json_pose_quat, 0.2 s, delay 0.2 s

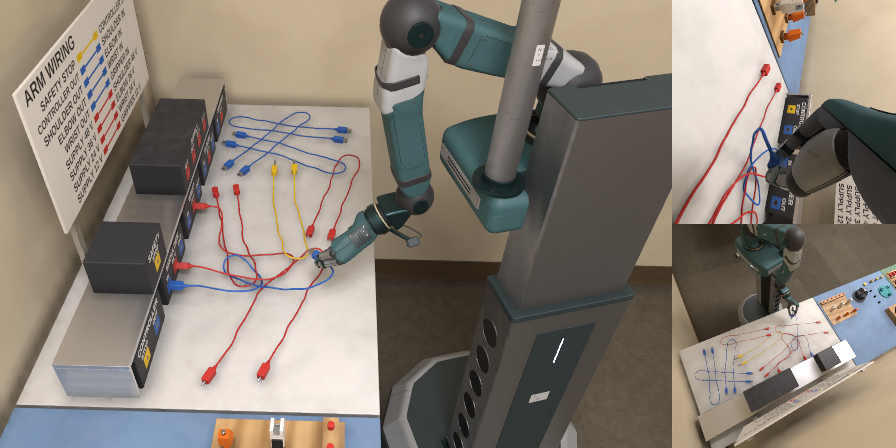R 85 449 912, 50 48 -72, -65 76 6, 2, tips 14 35 124, 16 59 125, 7 44 63. Base. Camera -802 658 1814, 72 -19 -66, -25 -97 1
{"arm": {"position": [0.085, 0.449, 0.912], "rotation": [0.342, -0.309, 0.874, 0.155], "gripper": 0.002, "thumb": [0.014, 0.035, 0.124], "index": [0.016, 0.059, 0.125], "middle": [0.007, 0.044, 0.063]}, "base": [0.000, 0.000, 0.000]}

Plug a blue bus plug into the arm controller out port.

{"arm": {"position": [0.084, 0.448, 0.912], "rotation": [0.339, -0.310, 0.875, 0.153], "gripper": 0.000, "thumb": [0.020, 0.067, 0.109], "index": [0.022, 0.026, 0.109], "middle": [0.006, 0.044, 0.064]}, "base": [0.036, 0.001, 0.054]}
